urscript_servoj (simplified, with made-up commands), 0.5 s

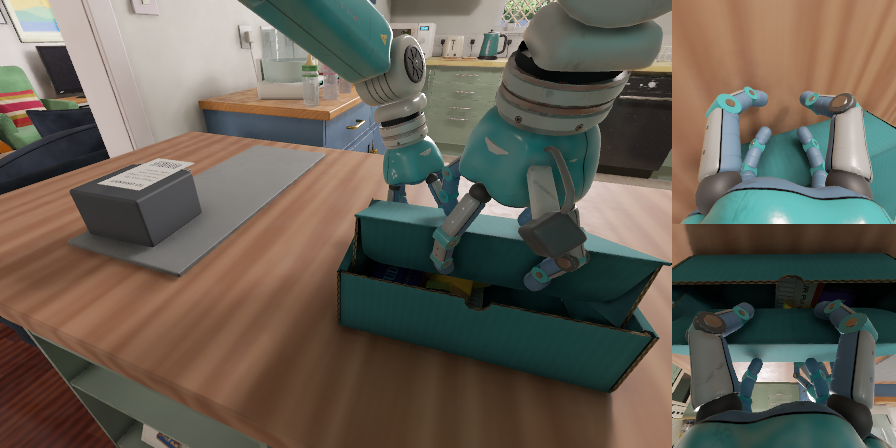R joints 86 27 -85 103 68 -79 50, 432 -21 945, 30 1 -96, 65 73 21, 84, tips 0 -49 123, 50 0 123, 0 48 123, -48 0 122. L joints 90 13 -123 40 -26 50 -24, 581 40 866, 0 -35 -94, 72 -65 24, 50, tips 0 32 123, 32 0 123, 0 -32 123, -32 0 123. Torso joints 490. Base. Head 20 31. Camera 161 31 1106, 80 29 -52, 34 -94 0
right: servoj([1.5037, 0.4721, -1.4805, 1.8013, 1.1874, -1.3788, 0.8701])
right: rq_move(86)
right: set_thumb([0.000, -0.049, 0.123])
right: set_index([0.050, 0.000, 0.123])
right: set_middle([0.000, 0.048, 0.123])
right: set_ring([-0.048, 0.000, 0.122])
left: servoj([1.5792, 0.2270, -2.1426, 0.6915, -0.4517, 0.8814, -0.4233])
left: rq_move(155)
left: set_thumb([0.000, 0.032, 0.123])
left: set_index([0.032, 0.000, 0.123])
left: set_middle([0.000, -0.032, 0.123])
left: set_ring([-0.032, 0.000, 0.123])
set_torso([0.490])
set_base([0.000, 0.000, 0.0000])
set_head([0.3509, 0.5482])

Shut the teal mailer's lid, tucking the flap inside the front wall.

right: servoj([1.4832, 0.4643, -1.4564, 1.7567, 1.3066, -1.3897, 0.7953])
right: rq_move(29)
right: set_thumb([0.000, -0.063, 0.123])
right: set_index([0.063, 0.000, 0.123])
right: set_middle([0.000, 0.063, 0.123])
right: set_ring([-0.062, 0.000, 0.123])
left: servoj([1.5779, 0.2259, -2.1421, 0.6878, -0.4514, 0.8836, -0.4244])
left: rq_move(154)
left: set_thumb([0.000, 0.031, 0.123])
left: set_index([0.031, 0.000, 0.123])
set_base([0.000, 0.000, -0.0001])
